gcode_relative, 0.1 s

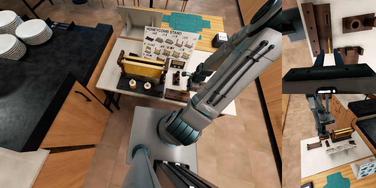R 391 -142 897, 0 0 -100, 100 -8 0, 28. Base. Head 8 66. Camera -17 158 1600, 40 6 -91, 14 -99 0

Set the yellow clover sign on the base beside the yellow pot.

G91 G1 X0.1 Y-0.8 Z-0.3
